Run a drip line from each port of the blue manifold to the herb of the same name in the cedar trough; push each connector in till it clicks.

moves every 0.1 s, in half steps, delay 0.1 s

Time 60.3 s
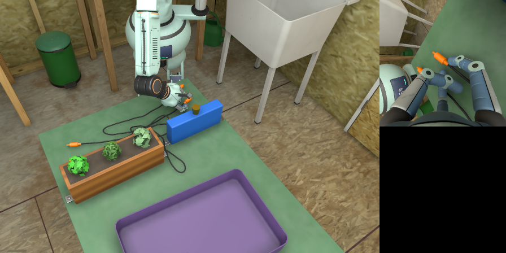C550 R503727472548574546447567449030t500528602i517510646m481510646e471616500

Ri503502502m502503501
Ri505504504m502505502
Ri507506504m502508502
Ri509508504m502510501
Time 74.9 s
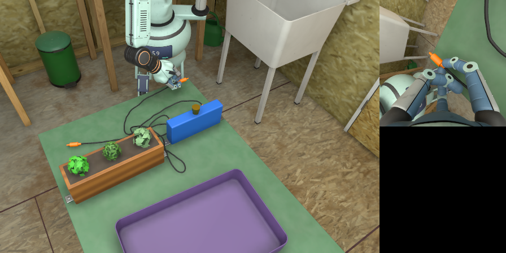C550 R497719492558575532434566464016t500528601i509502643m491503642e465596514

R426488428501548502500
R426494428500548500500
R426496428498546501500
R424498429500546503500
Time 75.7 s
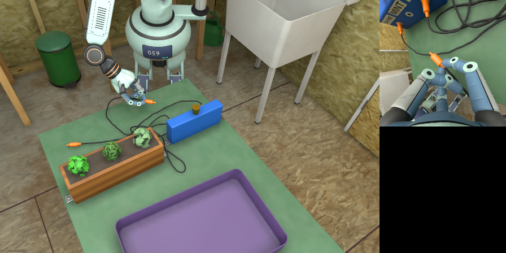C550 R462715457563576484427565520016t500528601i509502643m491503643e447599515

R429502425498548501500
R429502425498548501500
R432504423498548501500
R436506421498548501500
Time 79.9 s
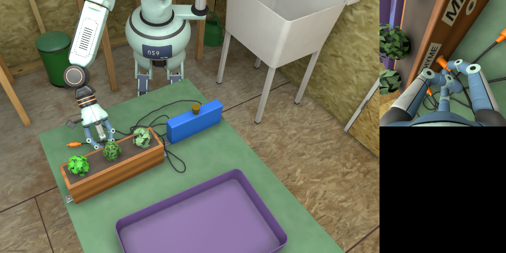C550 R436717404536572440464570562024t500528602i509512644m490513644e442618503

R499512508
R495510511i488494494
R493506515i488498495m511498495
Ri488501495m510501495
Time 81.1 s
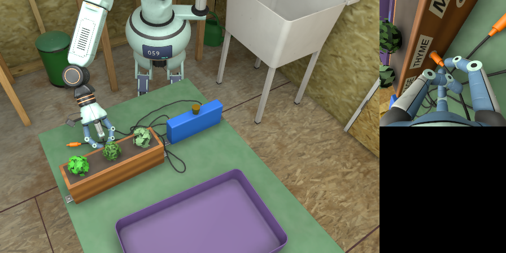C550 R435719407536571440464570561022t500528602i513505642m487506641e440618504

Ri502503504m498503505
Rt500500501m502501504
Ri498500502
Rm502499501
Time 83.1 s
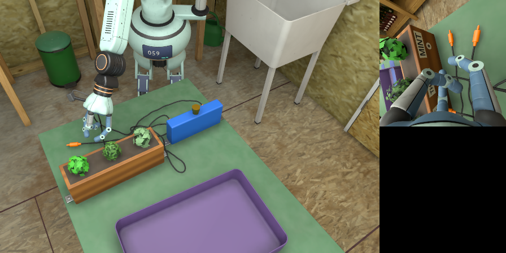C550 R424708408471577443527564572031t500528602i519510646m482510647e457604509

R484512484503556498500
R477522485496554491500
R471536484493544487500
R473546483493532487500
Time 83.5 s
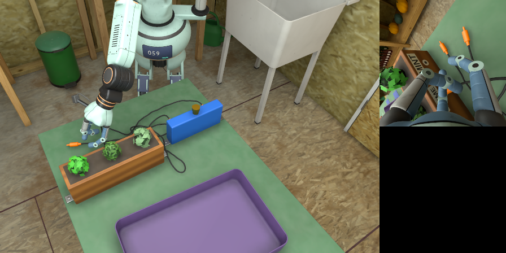C550 R420711405451580464559560554031t500528602i519510646m482510647e461614501

R481540487494518492500
R489528491
R495514496
hold
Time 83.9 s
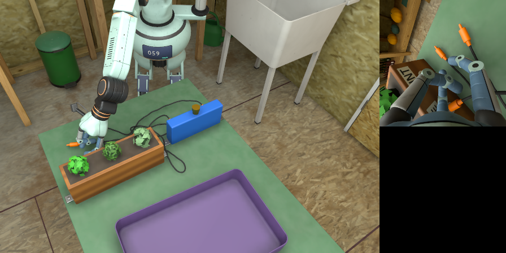C550 R416719403451581468567559545031t500528602i519510646m482510647e458624497

hold
hold
R495510494500498500500
R489520488500496500500
R485530486500494500500
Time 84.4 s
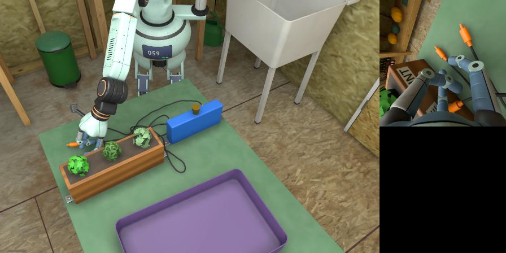C550 R416719402451581467567559545031t500528602i519510646m482510647e458625496

R483530487500494500500
R487528492
R494518495
R498508497
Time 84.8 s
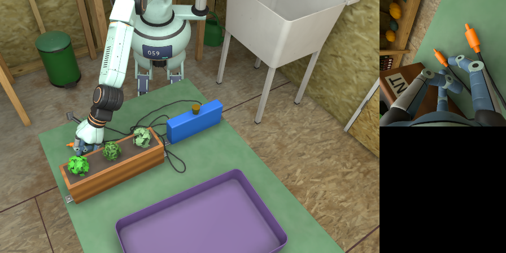C550 R412726400453581466565558548031t500528602i519510646m482510647e456631495

Rm499501501
Ri499502501m498502501
Ri499503501m498503501
Ri490497501m508497501
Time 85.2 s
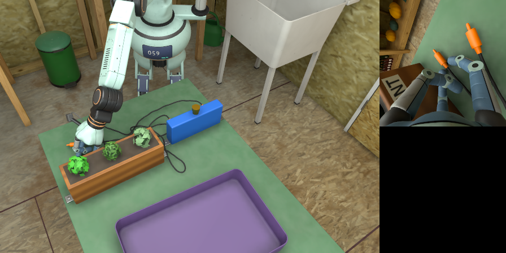C550 R412727399453581465565559548030t500528602i518510646m482510646e455632494

Ri481490489m515492495
Ri483491489
Ri488493490m510495495
Ri492499495m509499496
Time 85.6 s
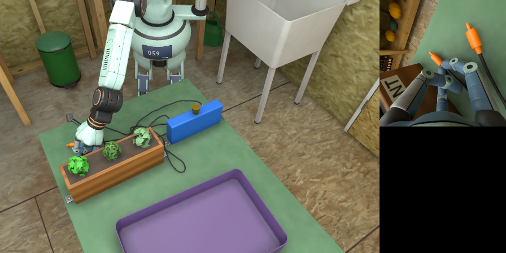C550 R412728399453581466565559548016t500528602i507503642m489504645e455632494

Ri492500496
hold
Rt500500499
hold
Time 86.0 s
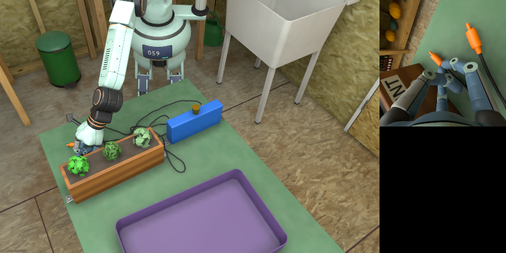C550 R412727399453581465565559548016t500528602i508502642m490504645e455632494

Rm509499496
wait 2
R497484502
R495464503500496503500
R494450505504484512500
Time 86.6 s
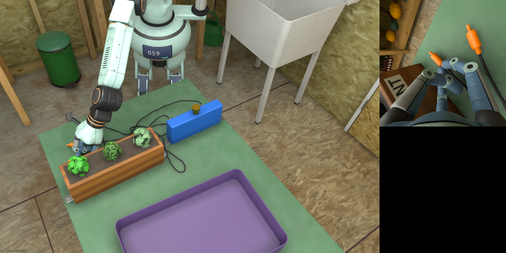C550 R412725399453581465565559548016t500528601i508502642m490504645e455631495

R493448507508470521500
R492460506507456524500
R489478505504448519500
R486490505499446508500
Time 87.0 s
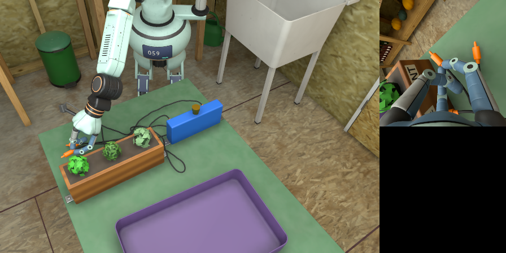C550 R410716400451575456541564565016t500528601i508503642m490504645e456622498

R485494506492446499500
R485498510489448491500
R485504513485450486500
R485504513483450487500
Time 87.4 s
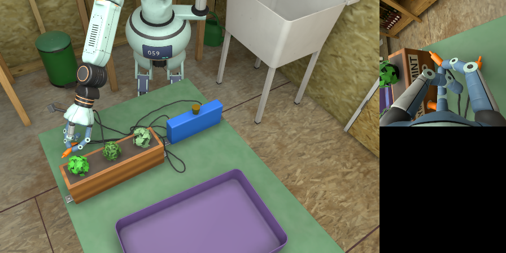C550 R408714401474572436514568572016t500528601i507503642m490504645e448614504

R487504512486448491500
R489504513490446497500
R490504510498448504500
R494504505505452511500
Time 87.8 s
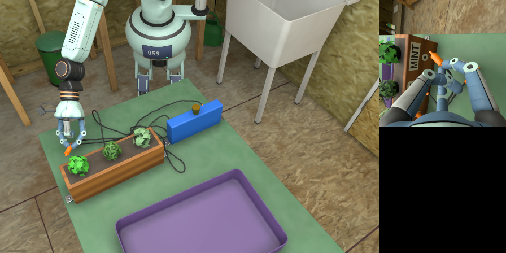C550 R406715404504567426489574567016t500528601i507503642m490504645e437615507

R497504500512456516500
R500504493515460521500
R503504488517464524500
R509506481516470523500
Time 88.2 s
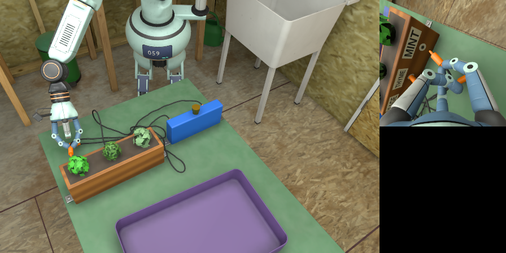C550 R406716404516574434463566565016t500528601i507503642m490504645e432620506

R512508476514476517500
R512510476508488511500
R510508480
R509504489
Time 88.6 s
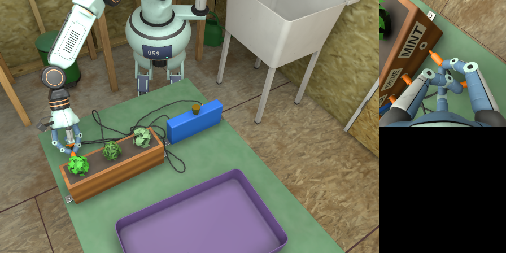C550 R409718399516582445444553563016t500528601i507503642m490504645e434627502

hold
hold
hold
R501498494503494500500
R503496488504492502500
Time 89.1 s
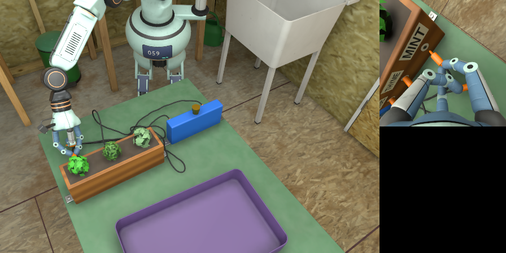C550 R409718398516582445444553563016t500528601i507503642m490504645e434628502

R505500487504494502500
R506500488
R504500495501498502500
R502500499
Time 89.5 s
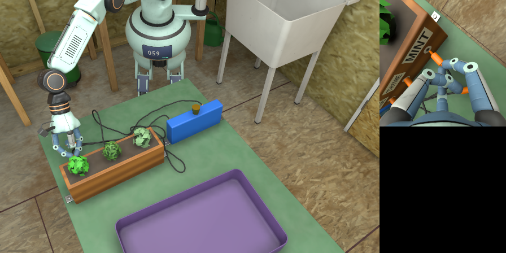C550 R411718395517584448440551562016t500528601i507503642m490504645e434632500

hold
hold
R503500498
R506500495499500498500
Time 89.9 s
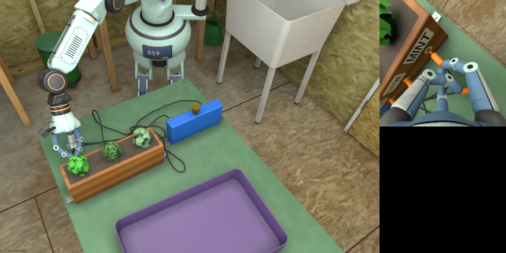C550 R411718395517584448440550562016t500528601i507503642m490504645e435632500

R507500493
R504500492
R504498492496498498500
R506498491493496497500
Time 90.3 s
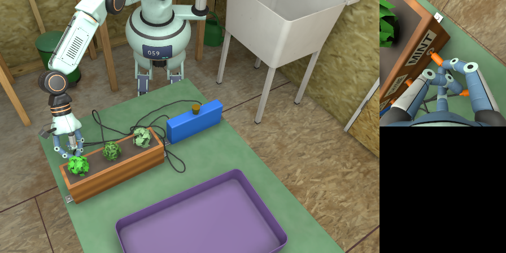C550 R412718394517584448440551562016t500528601i507503642m490504645e435633500

R507498490492496496500
R509498489491498494500
R509498489494498495500
R511498487495496496500t500500501i493494495
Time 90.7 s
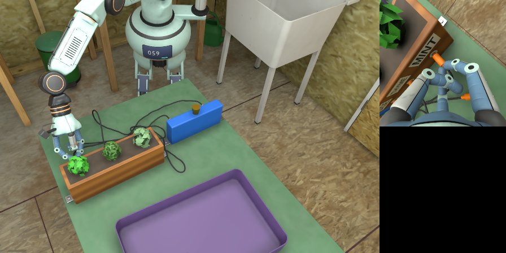C550 R413717392521580444441556558017t500528601i507507642m490505645e434634500

R512498486t500500499
R514496485i493491494
R514496482i493492495m510493494
R516498481i494493496m511490493
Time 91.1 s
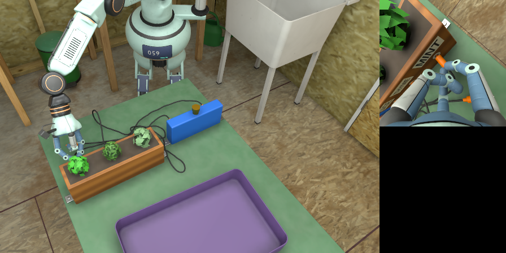C550 R414716391523579443440558556020t500528601i506508641m488510647e434635499

R513500481t500500501i497498498m509492494
R506498488499500498500t500500502m508497496
hold
hold
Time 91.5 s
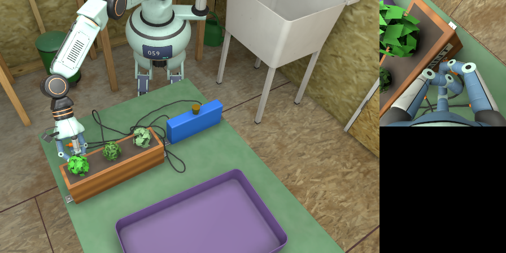C550 R417716388524578443441558555012t500528601i502500638m491505644e435637498

hold
R500500500i510507508m490505502
Rt500500499i516511509
Rt500500498
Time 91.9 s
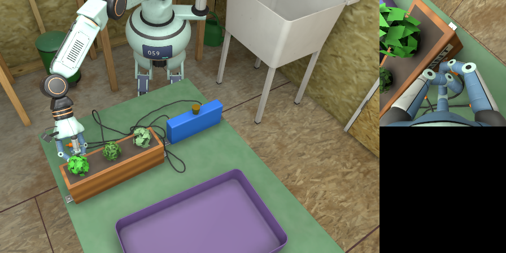C550 R417716388524578442441559555012t500528602i503500638m491505644e435637498

Rt500500499i517511506
Ri509506503
Rt500500501i502501500
Rt500500501i497498499
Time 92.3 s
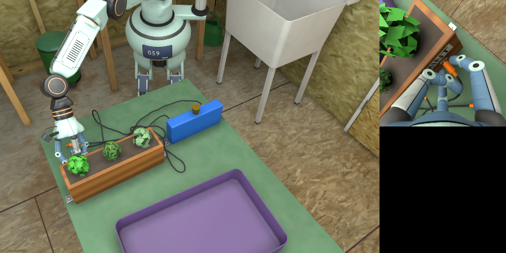C550 R417716388524578442441559555033t500528601i520512647m482510646e435637498

Rt500500501
hold
hold
R496502505499502498500
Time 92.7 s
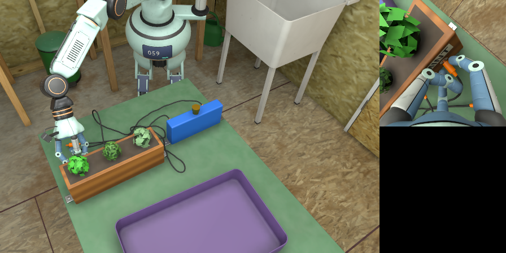C550 R417716388524578442441559555032t500529602i519511647m482510646e435637498

R492502513495504496500
R488502518493506493500
R486504522490508493500
R487510519489510491500i499500500
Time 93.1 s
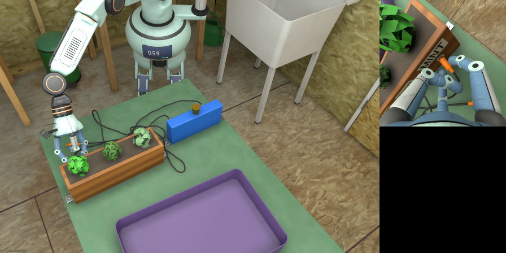C550 R415716390524576439444562555032t500529602i519511647m482510646e434634500

R487510517489512491500
R490510510491508494500
R497508502
R500506500499500498500
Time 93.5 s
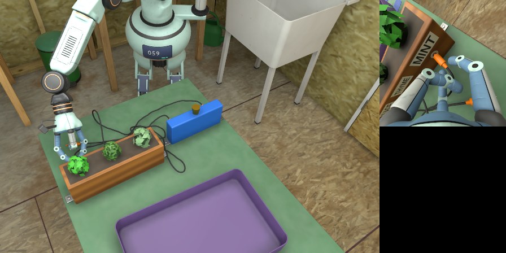C550 R413718393524569432452569553031t500528602i518511647m482510646e433630502

hold
hold
hold
Ri492495500m508495500
Ri485491495m514492496
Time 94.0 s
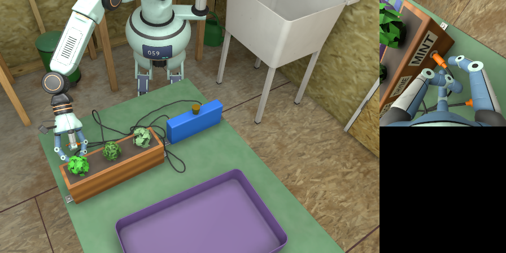C550 R413719393524568431452570553031t500528602i518511647m482510646e433630502

Ri485491494m515492495
Ri488493494m513493494
Ri483491490m517492490
Ri483492489m517493490
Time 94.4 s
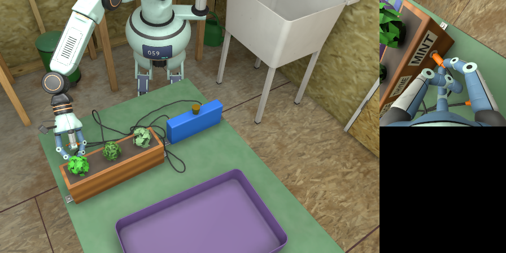C550 R413719393524569431452570553018t500528602i509504645m490504645e433630502

Ri483494490
Rt500500499i484496491m517496491
Rm517497491
hold
hold
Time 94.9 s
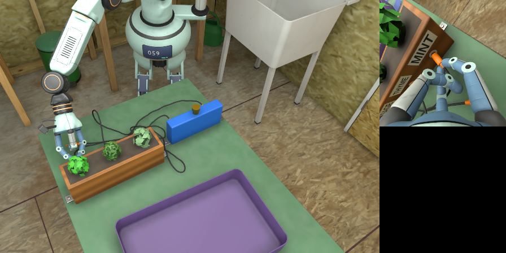C550 R412719394524569431452570553016t500528601i509501644m490501644e433630502

R503498493497496500500
R503498490497494500500
R508498487499496498500
R511498485
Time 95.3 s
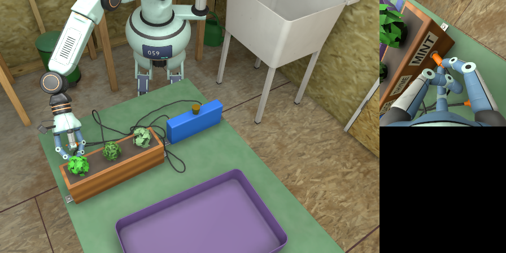C550 R412718393526568431451570551015t500528601i508502644m490502645e432631502

R514498482
R515498480
R515496480
R518494480
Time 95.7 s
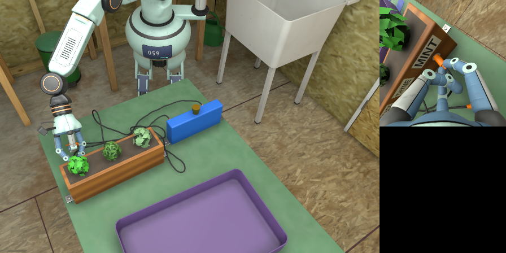C550 R413718391526568432451570552017t500528601i508505645m490505645e432632501

R520494476
R521496475t500500501
R520498476497498500500
hold
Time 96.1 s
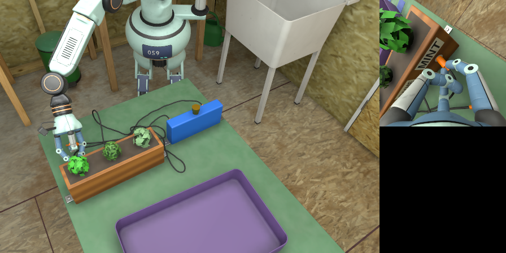C550 R414716390526568432451570552022t500528602i508511646m490511646e433633501

hold
R511506485
R505510494
R502512499
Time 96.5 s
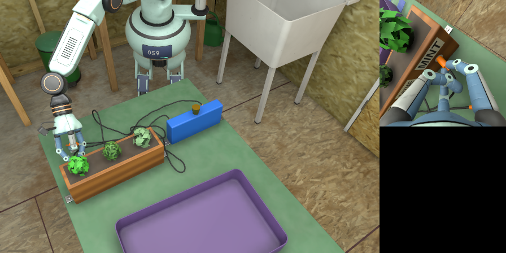C550 R414717391526568432451570551021t500528602i508510645m490510646e433633501

R500512503
R497508507t500500499
R495506511i483495491m516495492
R496504508t500500501m515498492
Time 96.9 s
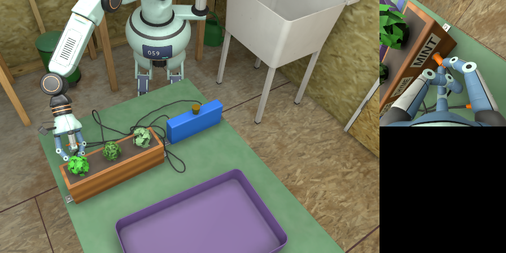C550 R413718392526568431451571551016t500529602i510502645m492502644e432632501

R496502505t500500501i483499491m514500493
Rm514501493
hold
Ri501502498m497503499
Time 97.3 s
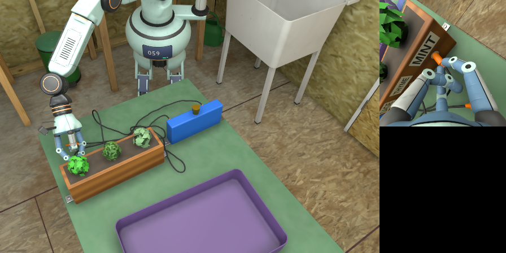C550 R413719392527567431451571550015t500529602i510501645m492501644e432632501

Rt500500499i509505499m491505499
Ri509505499
Ri509505499m491505499
Ri507506502m493506502
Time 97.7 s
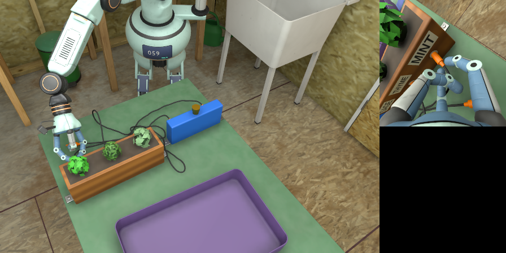C550 R412719393527567431451571550025t500529601i516505643m484505643e432632502

Ri502505503m497505503
Rt500500501m500503503
Ri498501502m502501502
hold
hold
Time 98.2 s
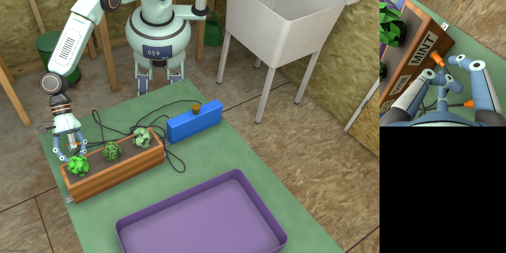C550 R412719393527567431451571551032t500529602i519510646m481510646e432632502

Ri499500500
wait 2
R494486509
R488472521500502497500
R486460532501518492500
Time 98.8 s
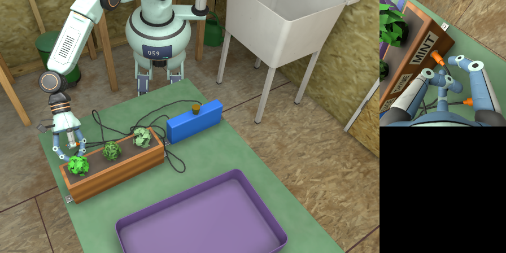C550 R412718394526567431451571551031t500529602i518510646m482510646e431631502

R486456539503534483500
R493462535503544480500
R499476526506550484500
R507486517507552490500
